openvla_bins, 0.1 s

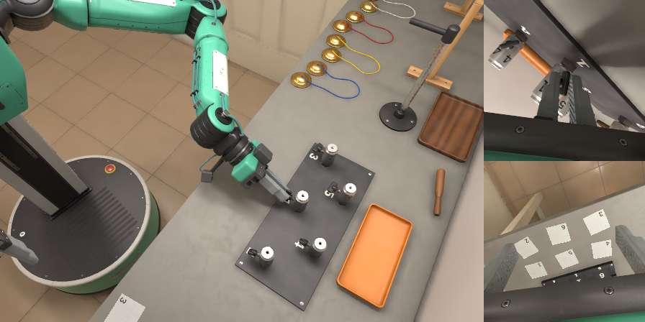R -335 168 430, 0 51 86, 70 -62 36, 110. L 89 69 717, 72 67 20, 19 -46 86, 11. Camera 694, -1 -51 -86

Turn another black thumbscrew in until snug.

128 128 128 128 128 128 255 129 128 128 159 157 137 35
